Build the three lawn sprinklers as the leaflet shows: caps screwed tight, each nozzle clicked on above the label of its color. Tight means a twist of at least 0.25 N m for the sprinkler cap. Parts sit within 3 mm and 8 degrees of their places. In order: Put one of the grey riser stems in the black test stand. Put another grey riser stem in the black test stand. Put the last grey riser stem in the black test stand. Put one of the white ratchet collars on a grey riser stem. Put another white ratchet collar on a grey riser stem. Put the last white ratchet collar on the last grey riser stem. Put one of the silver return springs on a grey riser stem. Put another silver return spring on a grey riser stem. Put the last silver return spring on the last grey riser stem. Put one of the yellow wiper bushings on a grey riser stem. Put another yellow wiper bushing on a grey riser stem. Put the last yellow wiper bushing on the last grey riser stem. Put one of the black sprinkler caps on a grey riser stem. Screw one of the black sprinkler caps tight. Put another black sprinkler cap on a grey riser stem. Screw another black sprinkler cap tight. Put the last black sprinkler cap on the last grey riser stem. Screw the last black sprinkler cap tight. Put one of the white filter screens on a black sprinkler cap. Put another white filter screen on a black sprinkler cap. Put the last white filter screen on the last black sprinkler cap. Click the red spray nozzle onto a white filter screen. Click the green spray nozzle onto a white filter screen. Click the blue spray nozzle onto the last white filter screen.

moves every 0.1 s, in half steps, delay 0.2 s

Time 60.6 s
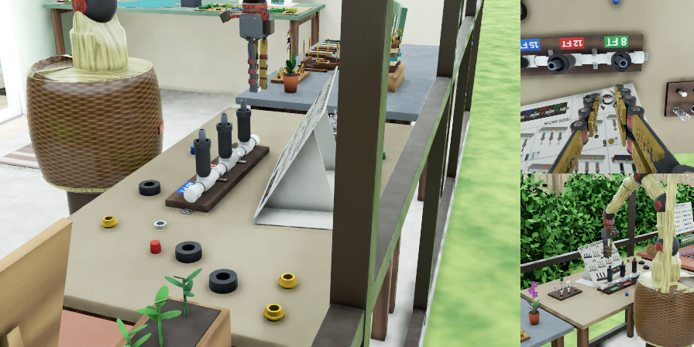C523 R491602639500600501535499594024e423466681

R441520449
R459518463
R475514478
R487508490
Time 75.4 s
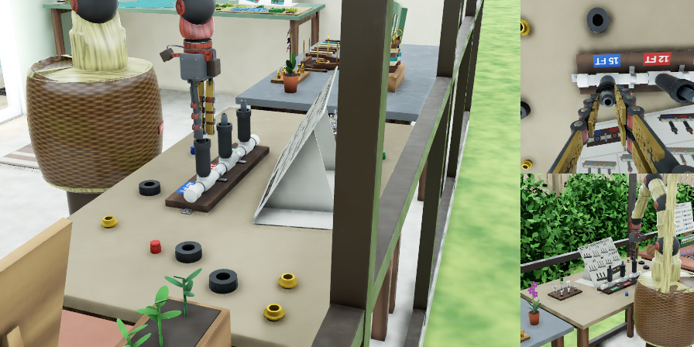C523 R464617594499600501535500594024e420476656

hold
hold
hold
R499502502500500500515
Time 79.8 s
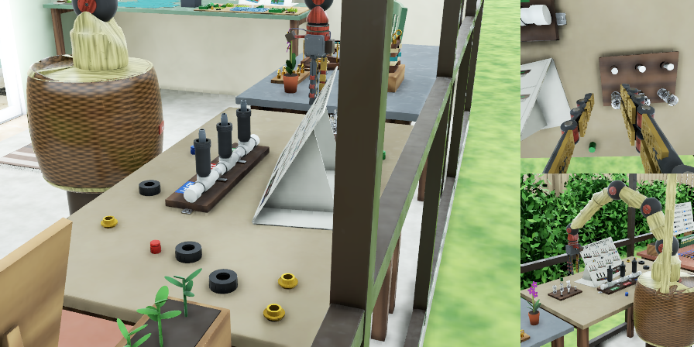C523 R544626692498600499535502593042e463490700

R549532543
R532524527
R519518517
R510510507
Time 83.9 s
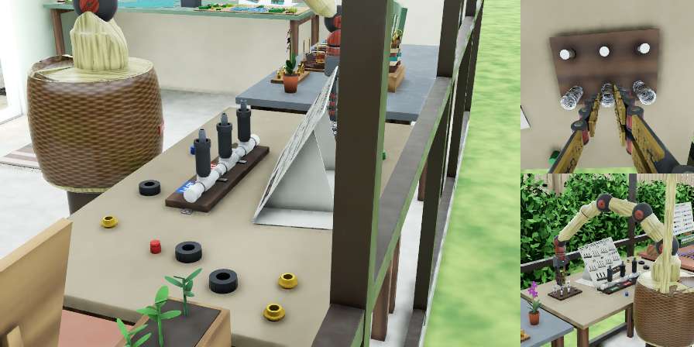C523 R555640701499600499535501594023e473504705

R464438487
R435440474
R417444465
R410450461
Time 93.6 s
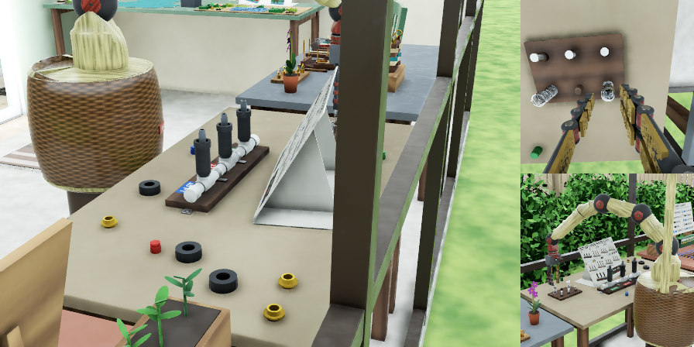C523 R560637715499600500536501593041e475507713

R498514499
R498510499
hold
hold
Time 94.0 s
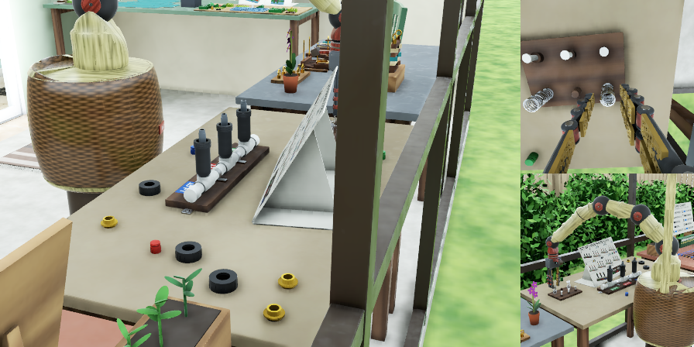C523 R560641715499600500536501593041e476509713

R498500499500500500477
hold
hold
hold
hold
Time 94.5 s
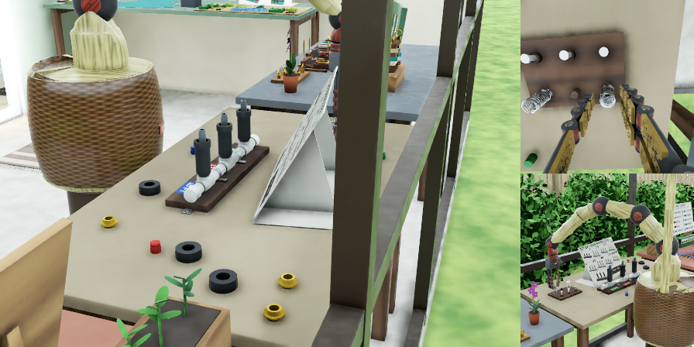C523 R560641715499600500536501593039e476509713

hold
hold
hold
hold
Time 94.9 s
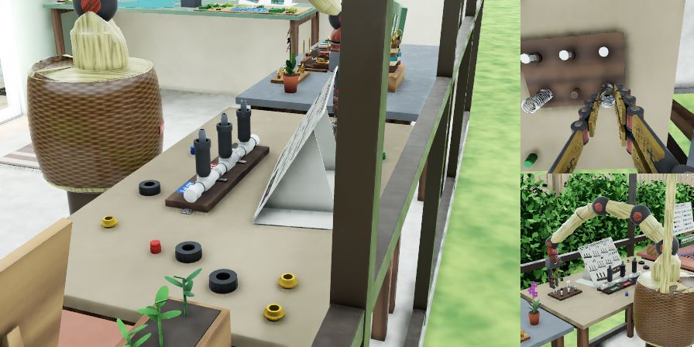C523 R560641715499600500536501593023e476509713

R498500499500500500494
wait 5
R496490498
R496476498
R498456499
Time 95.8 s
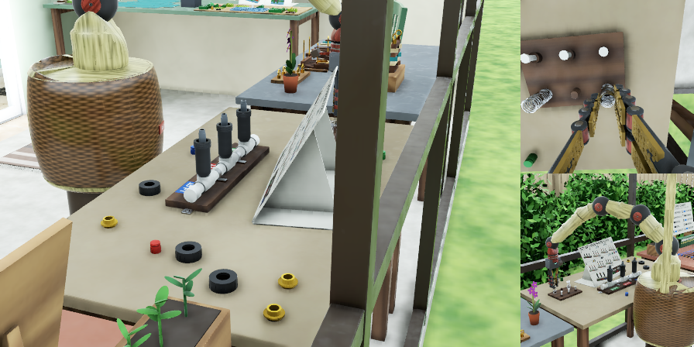C523 R560641715499600499536501593022e476508713

R494444493
R471442470
R446450442
R432456425
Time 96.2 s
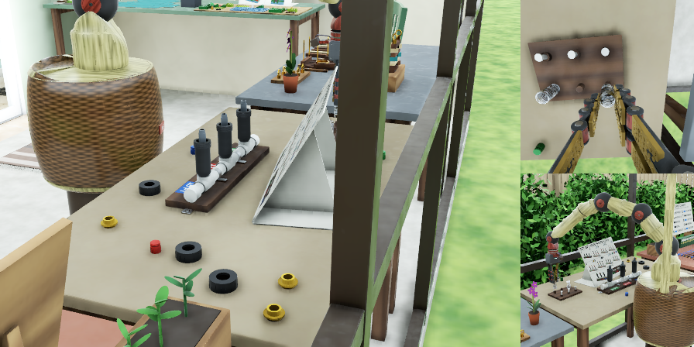C523 R556628711499600499536501593022e472500711

R429460422
R426464423
R427466421
R425466420
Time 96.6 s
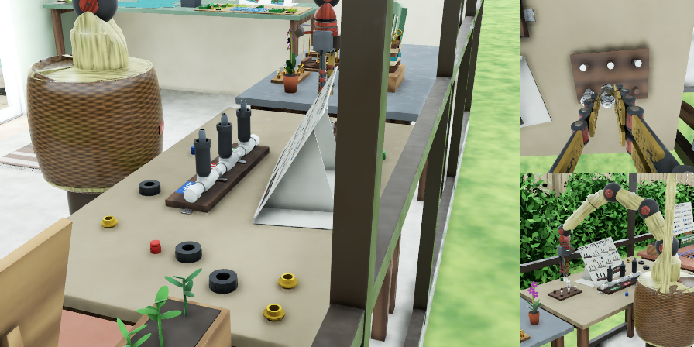C523 R543621697500600500536500593022e460487703

R425468420
R427468421
R427468421
R425470420
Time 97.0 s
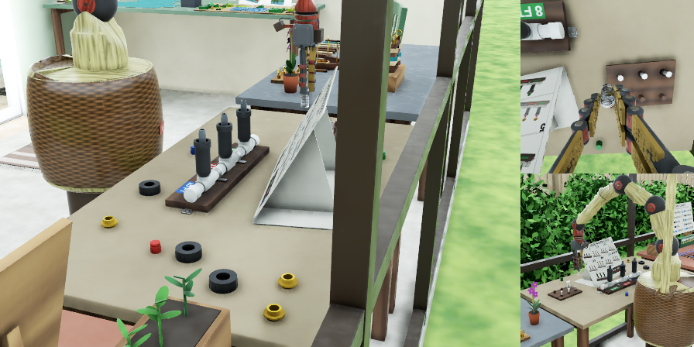C523 R525612678500600500536500593022e448477696

R425470420
R425470420
R425470420
R425472420
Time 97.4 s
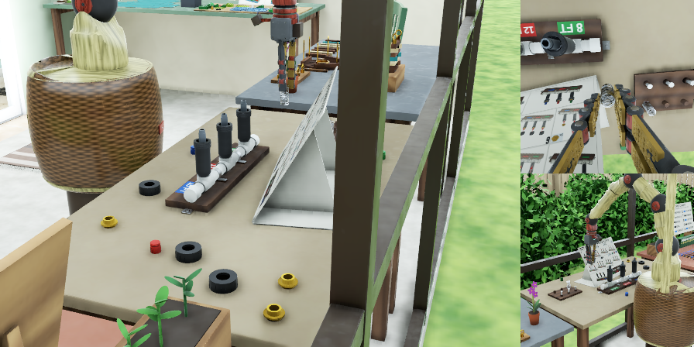C523 R512606663500600501536500593022e436470690

R425472420
R425474420
R426476418
R424478418
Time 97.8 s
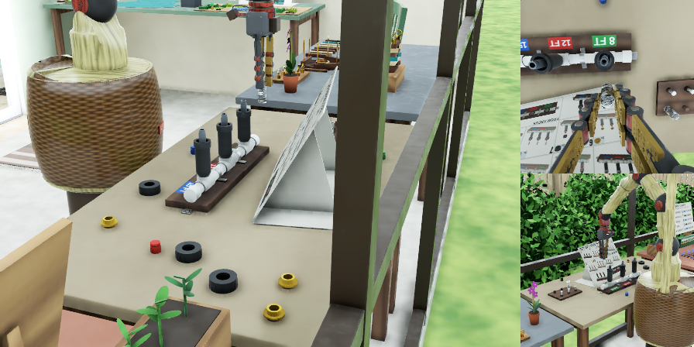C523 R494600644500600501536499593022e425465685

R425480420
R436486431
R447496445
R464506463
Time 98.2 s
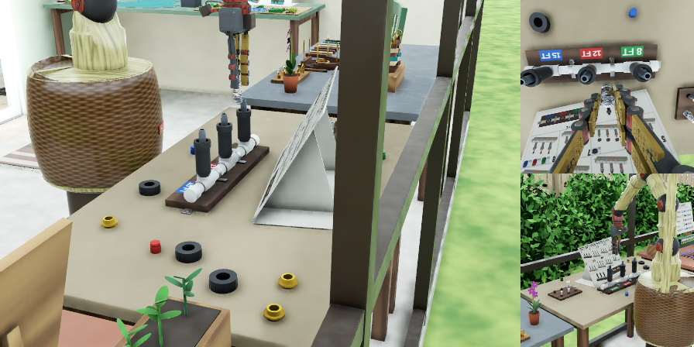C523 R481596630500600501536499593022e417463681

R477510477
R489508489
hold
R497502501
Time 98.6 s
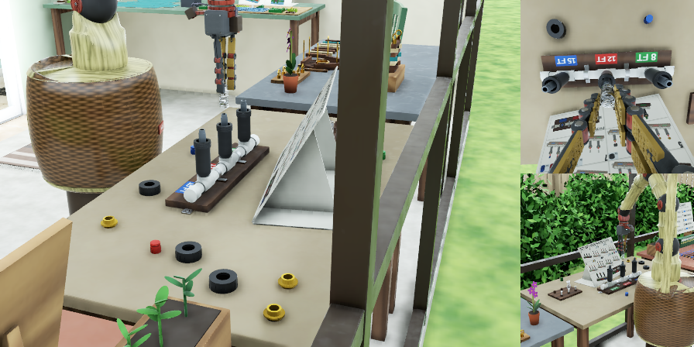C523 R476597624499600501536500593022e415463679

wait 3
R499500502
R498500504
R498500504
hold
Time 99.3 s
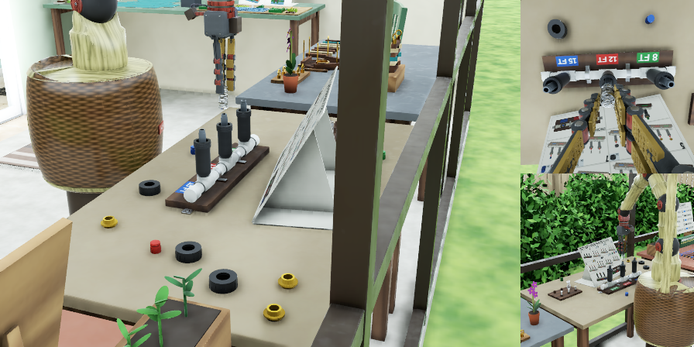C523 R476597624499600500536500593022e415463679

hold
R499512502
R499524502
R499526502
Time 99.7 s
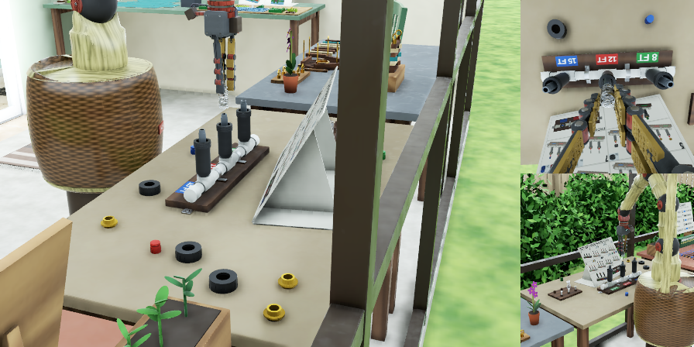C523 R476598624499600500536500593022e416463679

R497520501
R497520501
R497524501
R497524501
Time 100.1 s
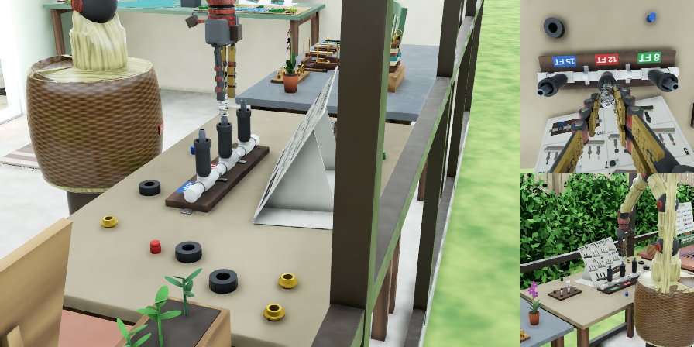C523 R476604624499600500536500593022e418465677

R497524501
R497522501
R499522502
R499526502
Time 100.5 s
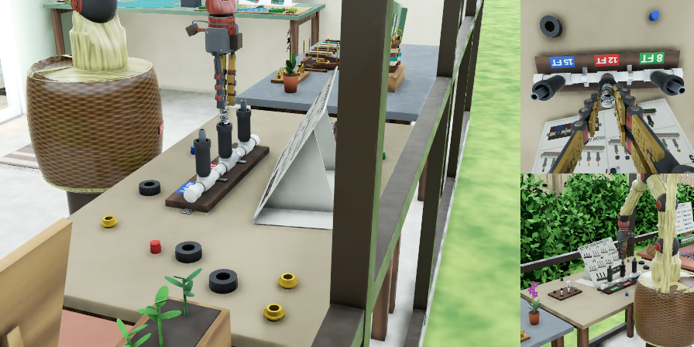C523 R476609624499600500536500593022e420467675

R499532502
R497534501
R497532501
R497524501499500497500
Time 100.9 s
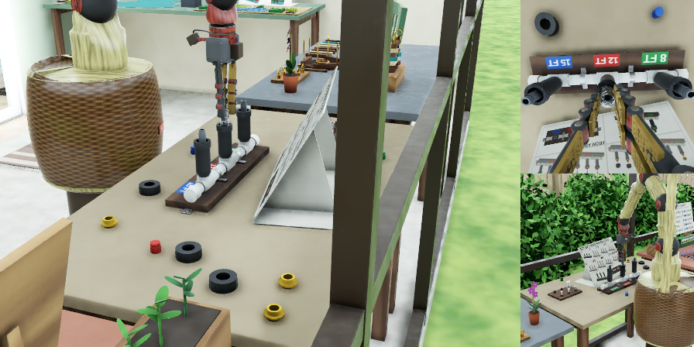C523 R476615624498600501536500593022e423470673

R497516501
hold
hold
hold
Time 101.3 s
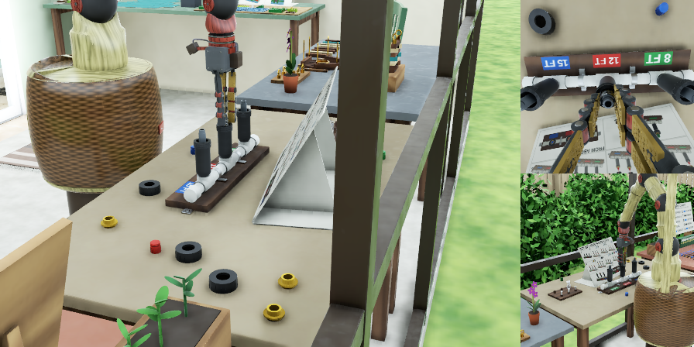C523 R476618624499600500536500593022e424472671

R498500504500500500515
hold
hold
hold
hold
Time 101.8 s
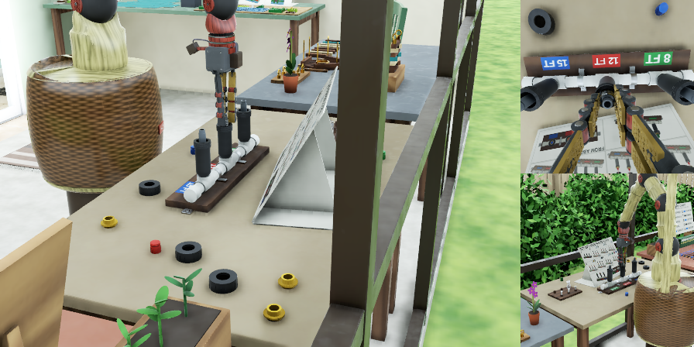C523 R476618625499600500536500593023e424472671

hold
hold
hold
R497494501
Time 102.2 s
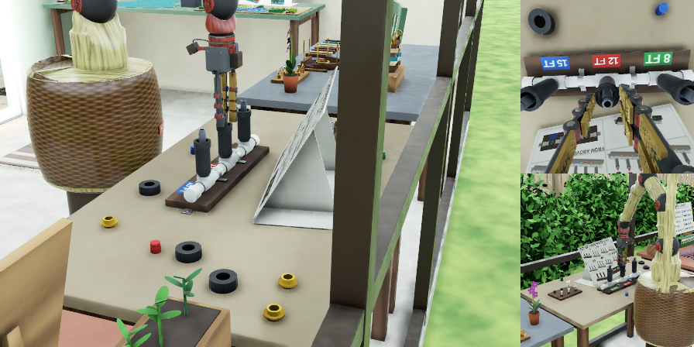C523 R476618625499600500536500593038e424472671

R497480501
R501458503
R504440506
R521436522500500500503
R546448546
